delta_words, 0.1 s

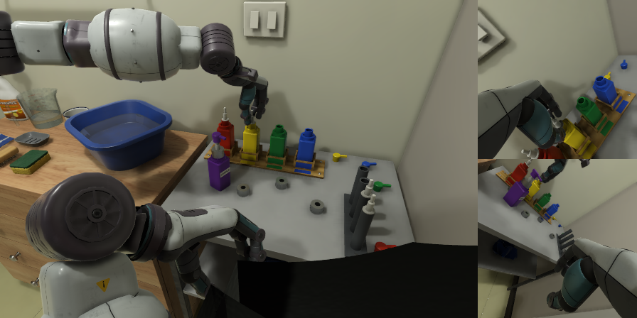R -19 395 248, 35 92 -17, 68 -12 72, 50, tips 22 23 154, 30 93 155, 6 93 154. L 34 350 739, 0 100 9, -59 8 -80, 25, tips 21 -35 153, 30 -81 154, 6 -80 154. Base. Camera 1306, -1 57 82, 100 2 0

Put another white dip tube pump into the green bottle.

R open 1t500500500i500499500m500500500 L right 0t500500500i500500500m500500500 B500500500
